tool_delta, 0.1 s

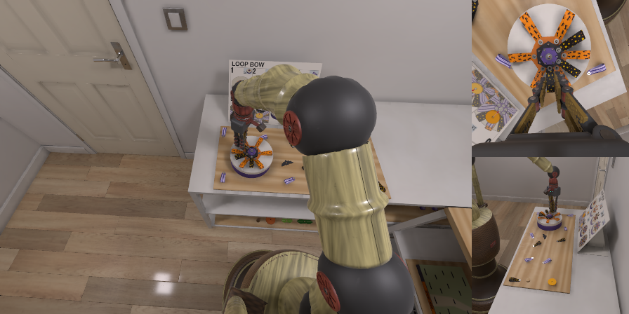R 27 738 503, 0 100 1, -55 1 -84, 17. Base. Camera 849, 0 86 50, 100 0 0

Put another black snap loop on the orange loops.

R500500505500500500494 B500500500
